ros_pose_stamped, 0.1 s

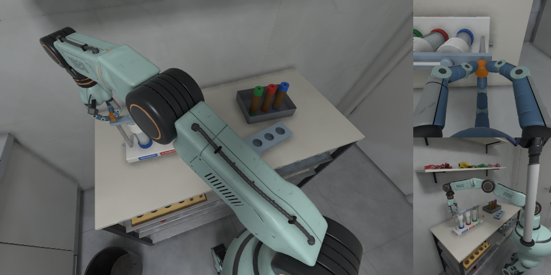R 570 364 252, 2 -2 -100, 55 83 0, 16, tips 0 -16 146, 13 8 146, -15 9 146. Base. Head -19 55. Camera 38 186 747, 54 -19 -82, -33 -95 0
pose: {position: {x: 0.5700, y: 0.3639, z: 0.2520}, orientation: {x: 0.287, y: 0.958, z: -0.004, w: 0.013}}
gripper: {position: 0.0162}
thumb: {thumb_x: 0.0000, thumb_y: -0.0158, thumb_z: 0.1455}
index: {index_x: 0.0129, index_y: 0.0078, index_z: 0.1457}
middle: {middle_x: -0.0151, middle_y: 0.0088, middle_z: 0.1456}
base: {forward: 0.0000, left: 0.0000, turn_left: 0.000}
head: {pan: -0.333, tilt: 0.961}

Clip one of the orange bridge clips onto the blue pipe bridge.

pose: {position: {x: 0.5699, y: 0.3639, z: 0.2501}, orientation: {x: 0.287, y: 0.958, z: -0.004, w: 0.013}}
gripper: {position: 0.0012}
thumb: {thumb_x: 0.0000, thumb_y: -0.0008, thumb_z: 0.1372}
index: {index_x: -0.0056, index_y: -0.0036, index_z: 0.1337}
middle: {middle_x: 0.0048, middle_y: -0.0023, middle_z: 0.1332}
base: {forward: 0.0000, left: -0.0001, turn_left: 0.000}
